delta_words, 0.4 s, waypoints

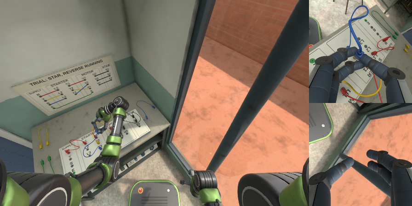R 221 855 89, 6 90 43, 16 -43 89, 24, tips 0 -21 145, 12 20 147, -12 20 146. L -359 724 333, -43 70 -57, -90 -32 29, 0, tips 0 7 143, 12 -13 147, -12 2 141. Base. Head 0 53. Camera 1715, 0 80 60, 100 0 0

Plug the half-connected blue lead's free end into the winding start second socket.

R down 1 tipaway 0 open 1t500500500i500500500m500500500 L right 83 down 85 away 49 tipnear 3 cw 15 tipleft 2t500478488i500535478m500511493 B500500500
